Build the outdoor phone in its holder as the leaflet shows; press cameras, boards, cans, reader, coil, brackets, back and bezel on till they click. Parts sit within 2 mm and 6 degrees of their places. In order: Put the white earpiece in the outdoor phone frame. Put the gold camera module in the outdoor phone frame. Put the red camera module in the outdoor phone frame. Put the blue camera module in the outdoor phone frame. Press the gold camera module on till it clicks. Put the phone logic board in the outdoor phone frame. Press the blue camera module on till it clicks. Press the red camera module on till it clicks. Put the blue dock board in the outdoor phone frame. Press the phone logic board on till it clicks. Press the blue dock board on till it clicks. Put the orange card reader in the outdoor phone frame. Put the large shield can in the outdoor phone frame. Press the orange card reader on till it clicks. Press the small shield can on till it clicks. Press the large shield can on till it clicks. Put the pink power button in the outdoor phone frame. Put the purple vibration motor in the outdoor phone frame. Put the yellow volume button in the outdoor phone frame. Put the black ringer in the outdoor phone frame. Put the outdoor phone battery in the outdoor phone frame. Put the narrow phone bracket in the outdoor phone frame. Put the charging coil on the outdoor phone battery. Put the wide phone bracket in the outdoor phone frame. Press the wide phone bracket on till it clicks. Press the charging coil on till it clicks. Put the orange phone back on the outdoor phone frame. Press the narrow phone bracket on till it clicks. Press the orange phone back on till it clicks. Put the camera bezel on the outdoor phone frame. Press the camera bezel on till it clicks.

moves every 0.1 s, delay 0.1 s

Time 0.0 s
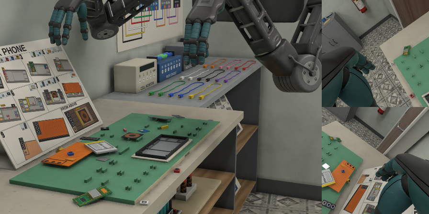C514 R441533589500600500462500408096t515488623i521606624m504606625r487607622e449530690 L521538530500600500537500593096t515512623i521394624m504394625r487393622e589556572

hold
Lm500502500
Li498500500m500519499r500511501
Li496500500m500544485r500542494
Li495500500m502555462r502563467
Lm502541456r503551448
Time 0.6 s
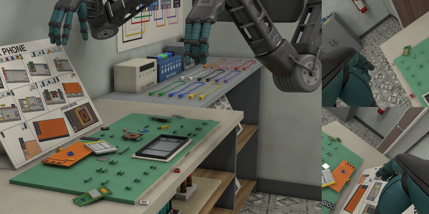C514 R441533589500600500462500408096t515488623i521606624m504606625r487607622e449530690 L521538530500600500537500593086t515512623i518395624m504428617r487423620e589556572

Li498500500m502517469r503523456
hold
Lm500501494r500500492
Lm500500496r500499496
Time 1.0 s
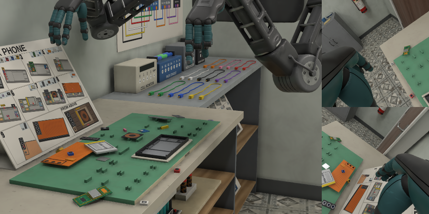C514 R441533589500600500462500408096t515488623i521606624m504606625r487607622e449530690 L521538530500600500537500593072t515512623i515395624m506456577r490460569e589556572

Rm500498500
Ri498500500m500481499r500489501
Ri496500500m500456485r500458494
Ri495500500m502445462r502437467
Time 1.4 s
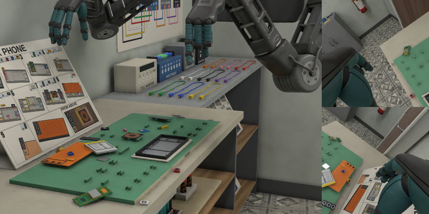C514 R441533589500600500462500408096t515488623i520606624m504594625r487599622e449530690 L521538530500600500537500593072t515512623i515394624m506456575r490460566e589556572

Rm502459456r503450448
Ri498500500m502483469
Rr501496479
Rm500499494r500499493
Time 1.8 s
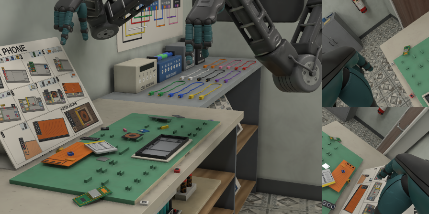C514 R441533589500600500462500408072t515488623i516605624m506544579r490540571e449530690 L521538530500600500537500593072t515512623i515394624m506456575r490460566e589556572

Rm500500496r500500495
R500498500m500500497 L500498500
R500493500r500501498e500493500 L500493500e500493500
R500485500e500485500 L500485500e500485500
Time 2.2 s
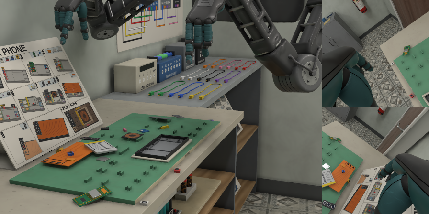C514 R441532589500600500462500408072t515488623i515605624m506544575r490540566e449529690 L521536530500600500537500593072t515512623i515394624m506456575r490460566e588555572

R500478500e499479500 L500478500e499479500
R500475500e498478498 L500475500e498477499
R500475500e498477498 L500475500e498477499
R499477500e499478499 L500478500e500478499
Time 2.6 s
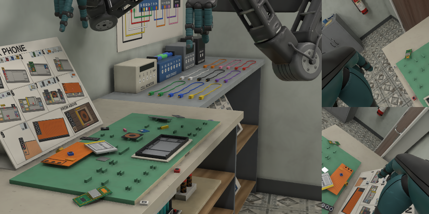C514 R441522589500600500462500408072t515488623i515605624m506544575r490540566e448520689 L521526530500600500537500593072t515512623i515394624m506456575r490460566e588545571

R500479500e500479500 L500480500e500479500
R500478500e500478500 L500478500e500478500
R500478500e500477500 L500477500e500477500
R500478500e500477500 L500478500e500478500
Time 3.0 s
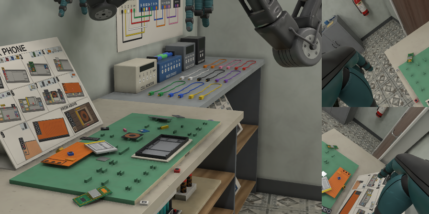C514 R441513589500600500462500408072t515488623i515605624m506544575r490540566e448511689 L521517530500600500537500593072t515512623i515394624m506456575r490460566e588536571

R500480500e500479500 L500480500e501479500
R500479500e500479500 L500480500e500479500
R500481500e501480501 L500481500e501480501
R500485500e504481502 L500485500e503482503
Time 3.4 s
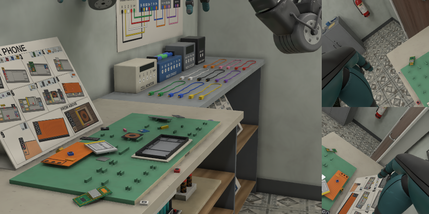C514 R441505589500600500462500408072t515488623i515605624m506544575r490540566e448504689 L521510530500600500537500593072t515512623i515394624m506456575r490460566e588530571

R500493500e504489502 Le504489502
L500498500
hold
hold
